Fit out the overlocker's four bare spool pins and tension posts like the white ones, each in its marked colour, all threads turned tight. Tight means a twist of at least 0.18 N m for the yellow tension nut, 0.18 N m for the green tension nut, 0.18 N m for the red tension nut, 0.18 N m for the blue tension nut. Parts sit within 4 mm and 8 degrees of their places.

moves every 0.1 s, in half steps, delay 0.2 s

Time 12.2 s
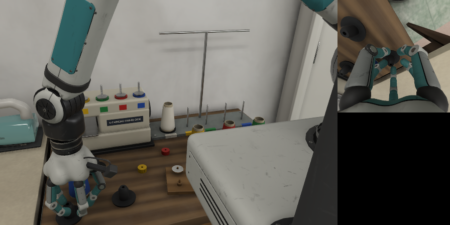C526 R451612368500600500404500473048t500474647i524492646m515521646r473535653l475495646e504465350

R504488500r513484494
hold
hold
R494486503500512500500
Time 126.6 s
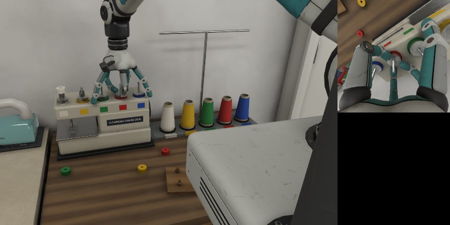C526 R464584458500600500464500593028t500477632i589471645m514518632r487517632l411471645e521476386

Rt500498500m502502500r498502500
hold
hold
R502468498
R505440494500498500500t500499500m501501500r499501500
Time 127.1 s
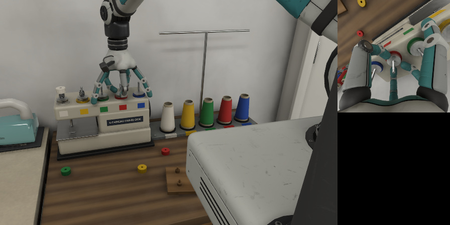C526 R464584458500600500464500593034t500475632i589471645m515520632r485520632l411471645e521476386

R513430469500484500500t500498500i509497495m501502500r498503500l491497495
R524444442500470500500i513496492r499503500l487496492
R539474425500462500500t500498500i513496492l487496492
R558504421500458500500i512496492l487496491
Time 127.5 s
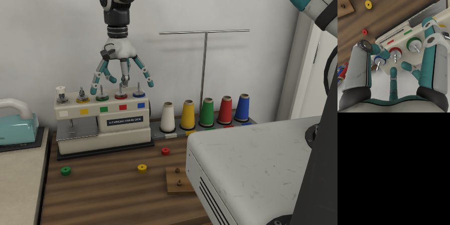C526 R466573454500600500457500590037t500474632i593470643m516521633r484521632l407470643e523470383

R575526431498456500500i509497494l490497493
R584534442498454500500i507497494l492498494
R589540450498454500500t500500501i506498495l494498495
R590542456500456500500
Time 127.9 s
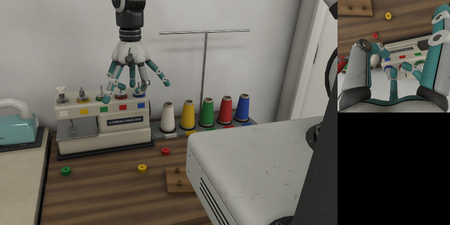C526 R478575439500600500431500573039t500472632i607465634m516522633r484523633l393465634e530456373

R590542458500456498500
R592542460500456498500
R592542462500456500500l499500499
R592544462500456500500
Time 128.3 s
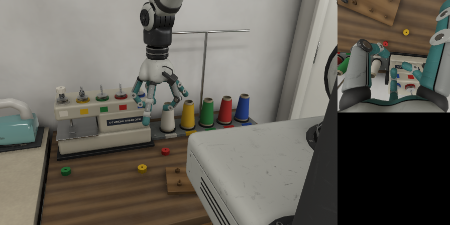C526 R497584430500600500411500546039t500472633i612464629m516522633r484523633l388464630e538451370

R592542462500456500500
R592542460500456498500
R592542460500456498500
R592544460500456500500
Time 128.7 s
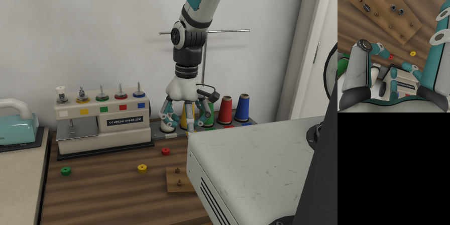C526 R519595421500600500401500511039t500472633i612464629m516522633r484523633l387464629e545448370

R592544462500456500500
R592544462500454498500
R590546462500456498500
R584546464500460500500
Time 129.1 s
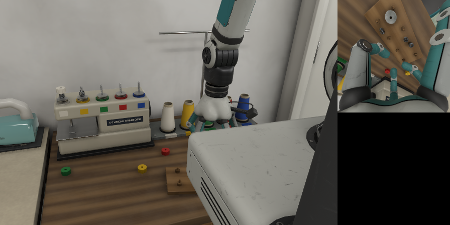C526 R535604415499600500402499482039t500472633i612464629m516522633r484523633l387464629e550448373

R567538470500476500500
R548530478
R525518488
hold
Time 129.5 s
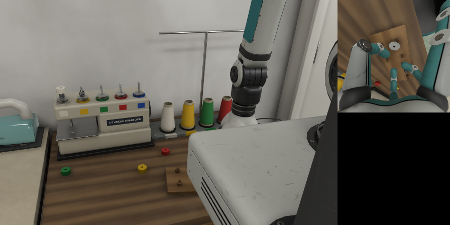C526 R551613408499600500408499461039t500472633i612464629m516522633r484523633l387464629e557452380

R502498498
hold
R502502498
R500526500
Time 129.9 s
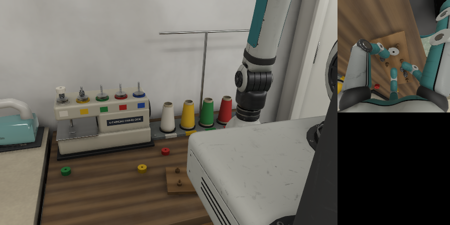C526 R553614407500600500408500461039t500472633i612464629m516522633r484523633l387464629e558453382

R500550500
R500558498
R502550498t500502500m499499500r501498500
R502530498t500505500m497496500r503496500
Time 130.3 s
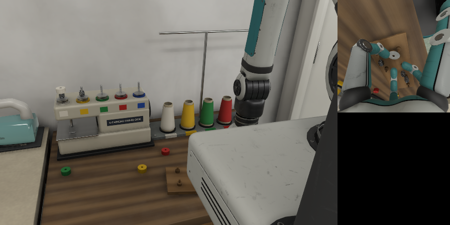C526 R553622407500600499408500461039t500472633i612464629m516522633r484523633l387464629e557457387

R502510498t500505500
Rt500505500m497496500r503496500
Rt500504500m497496500r503496500
Rt500500499m499499499r500499499
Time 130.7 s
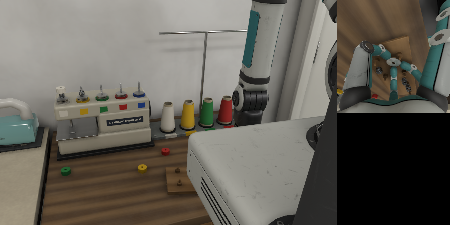C526 R553627407500600500408500461031t500477633i612464629m514519633r486519633l387464629e556464393

R502500498t500502497i497501502m498498498r501498498l503501503
Rt500504496i494502505m497497497r502496497l506502505
R500498500i494502505l506502505
R498496502t500505498i494502505m497496498r503496498l506502505
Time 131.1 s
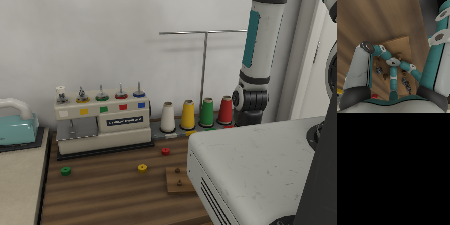C526 R553627407500600500408500461029t500478632i611464631m513518632r486518632l389464630e556464393

R495496506i494502505m498496497r504496497l506502505
R495496506t500503499i496501503m498497498r503497498l504501503
R498498504t500501499i501500499m500499499r501499499l499500499
R500500500t500499499i504499497m500501500r500500499l496499497
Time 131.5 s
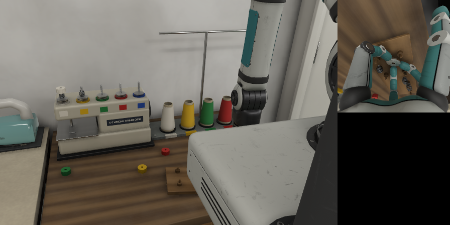C526 R552627408500600500408500461028t500479632i604466637m512518632r487518633l396466636e556463393

Rm501501500r499501499
R502500498t500499500r499501500
Rt500499500m501501500r499501500
R502502498t500501501i506498495m500498500r501499500l494498495
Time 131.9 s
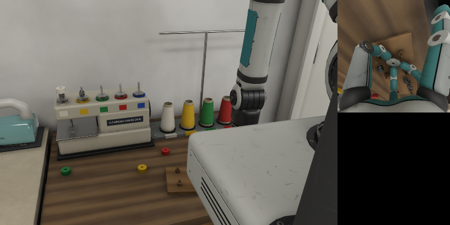C526 R552627408500600500408500461030t500477631i606466635m513519632r486519632l393466634e555464393

Rt500504501m498496500r503496500
R502502500
Rt500500499m499499499r501499499l499499499
Rt500502498i499500501m498498498r501498498l502500502
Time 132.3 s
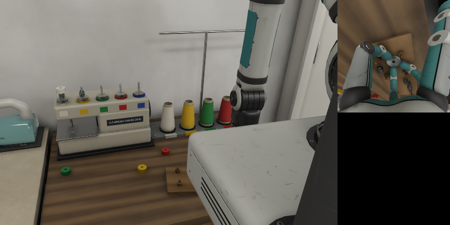C526 R552627408500600500408500461028t500479633i612464630m513518633r487518633l388464630e555464393

Ri496501503l504501504
Rt500503499i495501504r502498499l505502505
Ri495501504l505502504
Ri494502505
R502498498i494502505r502497499l502501502
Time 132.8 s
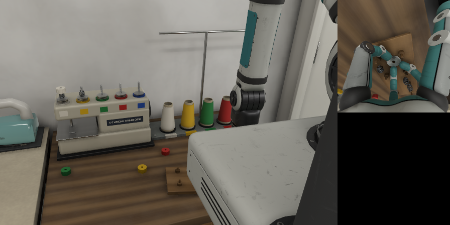C526 R552627408500600500408500461027t500478632i609465633m513517632r487518632l390464632e555464393

R500496498m498497498l505501503
R500494498
R502490498t500504498m498497498r502497498l503501502
R502484498t500505497m497496498l505502503
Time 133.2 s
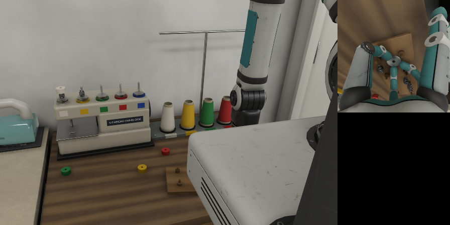C526 R552627408500600500408500461027t500479632i602467638m513517632r487517633l396466637e555464393

R500470500i498501501r503496497l506502504
R491454507i497501502
R470442521t500506496i496501503l507502504
R448438537i495502503l506502503
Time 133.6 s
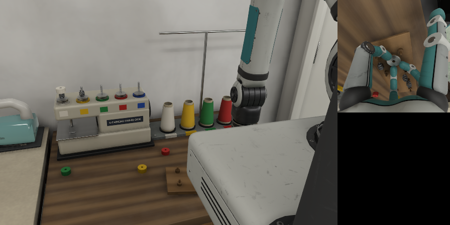C526 R552624408500600500408500461027t500479633i601467639m512517633r487517633l401468640e556461390

R435438548i497501502m497495497l505502503
R431440552i499500500l504501502
R431444552500502500500i499500501
R429444554
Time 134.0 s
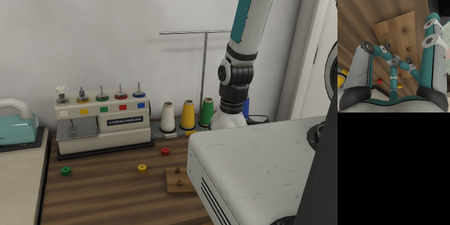C526 R542611416500600500408500461027t500479633i596469642m512517633r487517633l408470644e552453381

R429446554
R429446554i503499498
R431446552500502502500
R431446552
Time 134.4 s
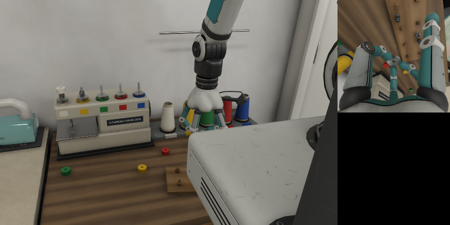C526 R527600427501600500408501461027t500479633i596469643m512517633r487517633l410471645e547451376

R431446552
R431446554
R431446554
R431446554500502500500
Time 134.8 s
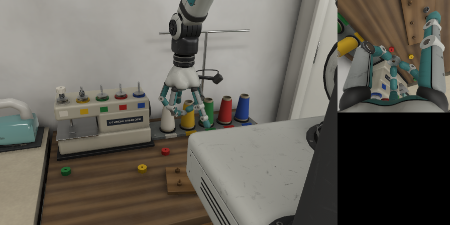C526 R511588438500600500407500462027t500479633i598468641m512517633r487517633l410471645e543452376

R429448552
R429450554
R427454555
R429464554502502502500
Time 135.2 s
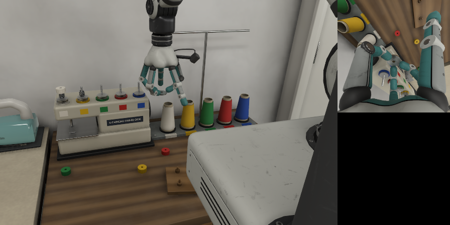C526 R496577450501600499407500463027t500479633i598468641m512517633r487517633l410471645e538456378

R444488541
R465508527
R487510513
R498502502
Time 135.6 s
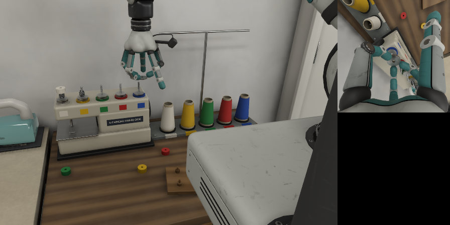C526 R481571461500600500407500464027t500479633i598468641m512517633r487517633l410471645e531464383

hold
hold
R502504498
R502510498
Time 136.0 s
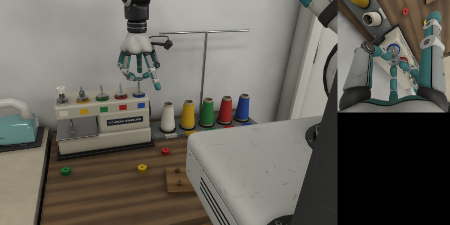C526 R479572463500600500407500464027t500479633i598468641m512517633r487517633l410471645e530467385

R502510498
R502506498
R504506498
R504506498
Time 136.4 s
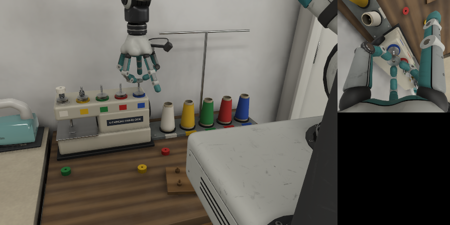C526 R478574463500600500407500464027t500479633i598468641m512517633r487517633l410471645e529467385

R502504498
hold
Rm498495497
hold
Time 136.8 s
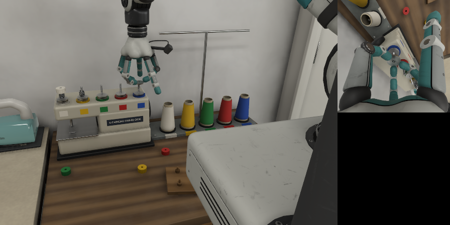C526 R479575463500600500407500464027t500479633i598468641m512517633r487517633l410471645e529468386

hold
hold
hold
R504496498
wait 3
R502518498
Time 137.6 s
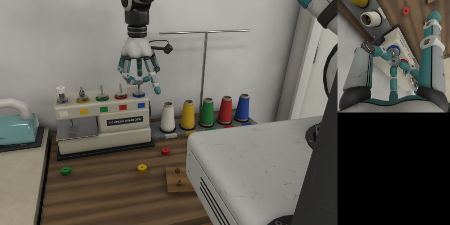C526 R479575463500600500407500464027t500479633i598468641m513517633r487517633l410471645e529468386

R502536498
R502540498
R502530498t500504497m499496498r502497498
R504516498t500501499i501500500m500499499r501499499
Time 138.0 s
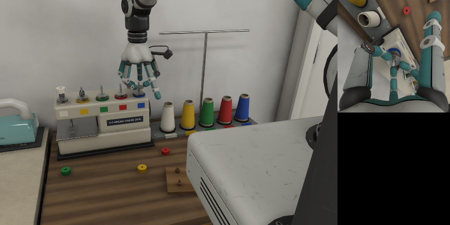C526 R479581463500600500407500464027t500479633i598468641m513517633r487517633l410471645e528470387

Rt500499500m500501500r500501500
Rm500501500r499501500
R502496498t500499500m501501500
Rt500497500i505498497m502503500r498503500l492498496
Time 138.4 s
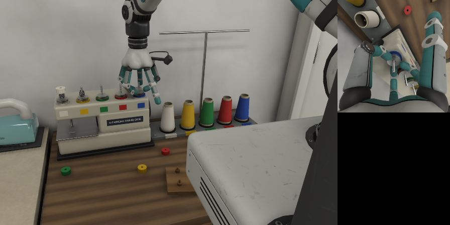C526 R479584463500600500407500464027t500478632i598468641m513517633r487517632l410471645e528471388

Rt500496500i509497493m502503500r498503500l485495491
Ri510497492m502503500l485495490
R502492498i509497493l487496491
R502468498i506498494l490497492
R505444494500502500500t500502500i505499496m499499500r501499500l492498493
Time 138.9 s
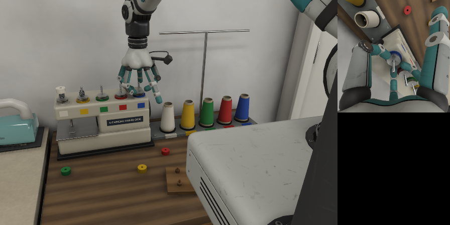C526 R479583463500600500407500464035t500474633i607465634m515521633r485521633l397466637e528471388

R510436475500512500500t500505500m497496500r503496500
R519446452500524500500t500505500
R526472432500532500500t500502500m499498500r501498500
R535500423500534500500t500502499i499500501m499498499r501498499l501500501
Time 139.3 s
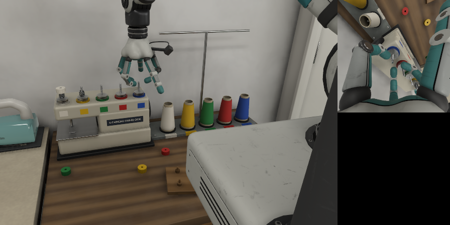C526 R479575461500600500405500467033t500476633i613464629m515520633r486520633l388464630e530466384

R543522424498536500500t500501500m499499500r501499500l500499500
R551532428498536500500t500501499m499499499r501499499l500500501
R554538435500536500500t500502499i498500502m498498499r502498499l502501502
R554540437500536500500t500500501i500500499m499500500r501500500l500501500
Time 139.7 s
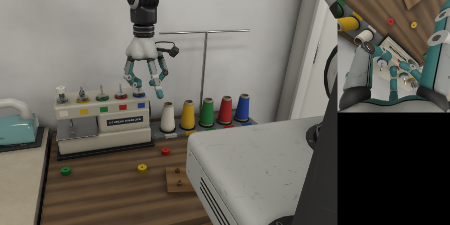C526 R487574444500600500400500495025t500480632i613464629m512517632r488517632l388463629e536453373

R554544439500536500500t500501499i499500500m499499499r501499499l501500501
R556546441500536500500t500499501i502500498m500500501r500500501l498499499
R556546441498536500500
R556546441498534500500
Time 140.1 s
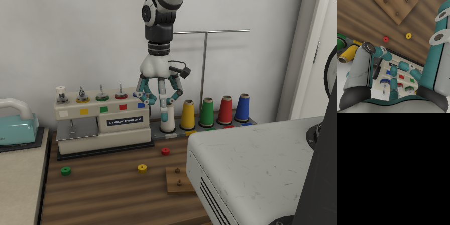C526 R497582432500600501402500518023t500480632i611464630m511516632r489516632l388464630e539450370

R556546443500534500500
R556546443500536500500
R556546443500536500500
R556548443500536500500
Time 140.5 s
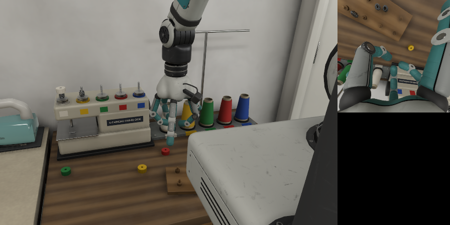C526 R510594419500600500411500546024t500480632i613464629m511516633r489516633l388464630e542448369

R556550443500536500500
R553548445500534500500
R544542456500522500500
R531534467
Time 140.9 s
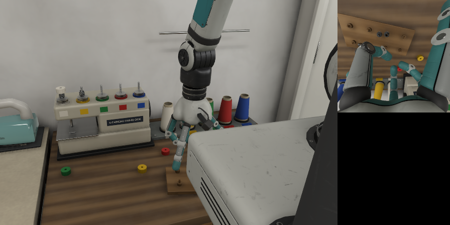C526 R520603408500600500425500566024t500480632i613464629m511516633r489516633l388464630e543449370

R518520482
R507506493500500500500
hold
hold
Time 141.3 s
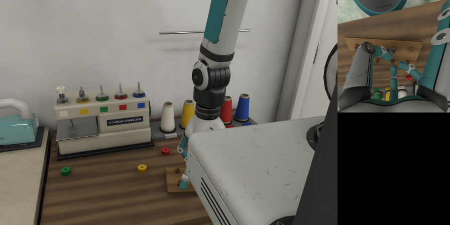C526 R527611401500600500432500573024t500480633i613464629m511516633r489516633l388464630e542451374

R504526500
R504554500
R502566500
R500558502t500502500m499498500r501498500
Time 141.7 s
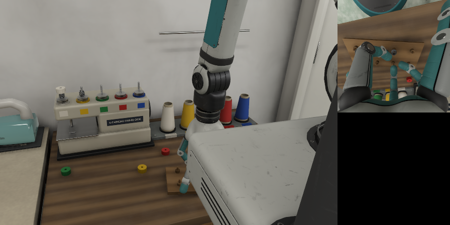C526 R527615401500600500432500573024t500480633i613464629m511516633r489516633l388464630e541453375

R502536498t500505500m497496500r503496500
R502512498m497496500r503496500
R502500498t500505500m497496500r503496500
Rt500505500m497496500r503496500
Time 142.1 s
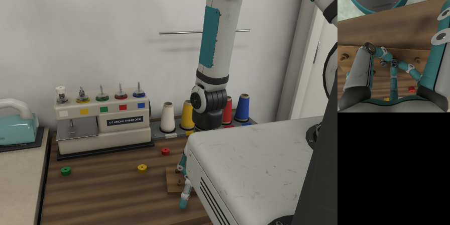C526 R527625401500600500432500573018t500483633i613464629m510514633r490514633l388464630e536462384

Rt500500499m500499499r500499499
Rt500502498i498500502m499498498r501498498l500500499
Rt500504496i495501505m498497496r502497496l502501502
R502496498t500506496i494501505m497496496r503496496l506502505
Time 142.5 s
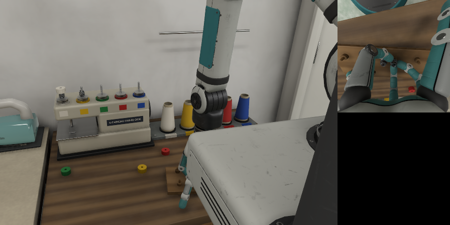C526 R527625401500600500432500573014t500485633i613464629m509512633r491512633l389464630e536462384

R502488498i494502505l506502505
R502470498i494502505l507502505
R498452504i494502505l506502505
R474440520500498500500i494502505m497497498l506502504
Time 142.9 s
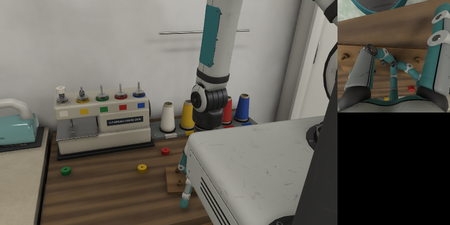C526 R527624401500600500432500573012t500486632i607465634m508511632r492511632l395466636e536462384

R448436535500496500500i494502504l506502504
R433436546500496500500
R429440550500496500500l504501502
R427444551500496500500i496501502
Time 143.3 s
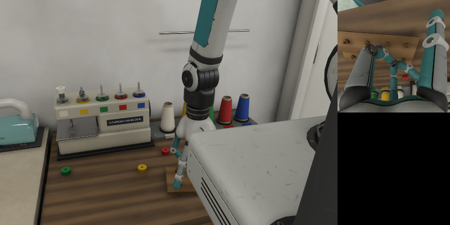C526 R519611406500600500431500572012t500486632i600468640m508512632r492511632l402468641e538454376

R427446551500496500500i495502503l503501501
R425448551500496502500i494502503l503501502
R425448551500496502500i495502503m497496497r503496498l504501502
R425448551500496500500
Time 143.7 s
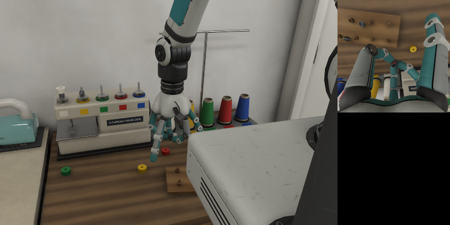C526 R503600418501600500428500570012t500486632i595469642m508512632r492511632l406469643e536452371

R427448551500496500500i496501502l502501501
R427448551500494502500i498501501r503496497l502501500
R427448553
R425446553500496500500
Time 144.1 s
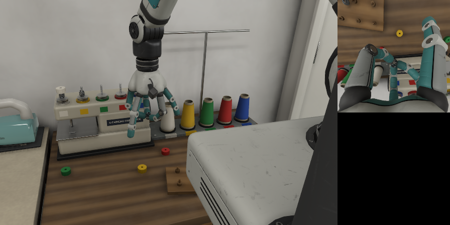C526 R487589429501600500426500568012t500486632i590471645m508511632r492511633l409470645e532454372

R425448551500496500500
R425448551502496500500
R425450551502496502500
R423456553500494502500
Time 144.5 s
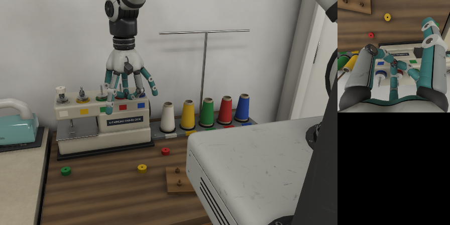C526 R470578440501600500424501565012t500486632i590471645m508511632r492511633l411471645e527459375

R427466551
R442488541
R461508527
R483510512
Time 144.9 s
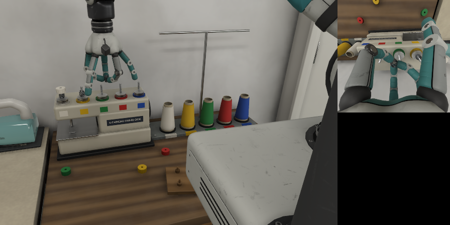C526 R454570451500600499422501563012t500486632i590471645m508511632r492511633l411471645e519470380

hold
hold
hold
R502506498
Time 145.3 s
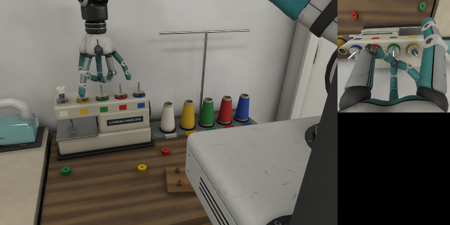C526 R450572454500600500422500563012t500486632i590471645m508511632r492511633l411471645e516477383

R502512500
R502512498
R502506498
R502506498
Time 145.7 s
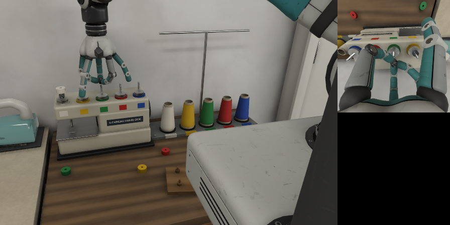C526 R450574454500600500422500563012t500486632i590471645m508511632r492511633l411471645e516477383

R502506498
hold
hold
R504498498
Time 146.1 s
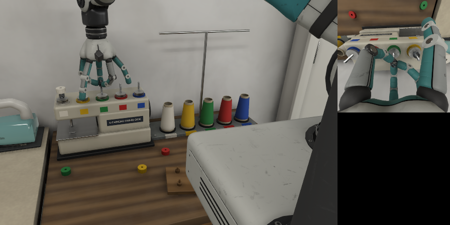C526 R450576454500600500422500563012t500486632i590471645m508511632r492511633l411471645e516478383

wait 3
R502512498i499500500m497497498r503495496l500500501
R502528498
R502534498
R502528498t500503498m498498498r502497497
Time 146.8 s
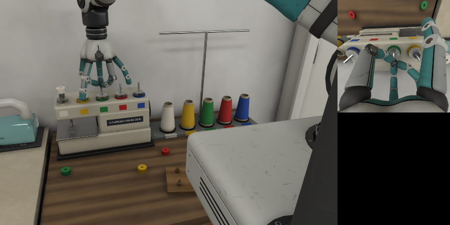C526 R450577454500600500422500563012t500486632i590471645m508511632r492511633l411471645e515478384

Rt500501499m499499499r501499499
Rt500499500m500501500r500501500l500500499
hold
Rt500499500m501501500r499501500
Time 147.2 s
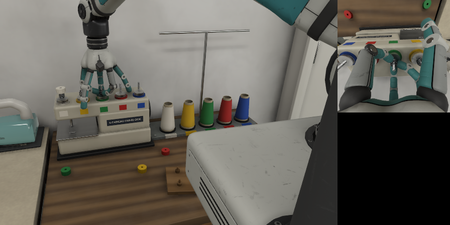C526 R450583454500600500422500563013t500485632i589471645m508512632r492512632l411471645e514481385

hold
Rt500497500m502503500r498502500l499500500
Rt500496500m502503500r498503500
Rt500497500i506498497r498503500l494498498
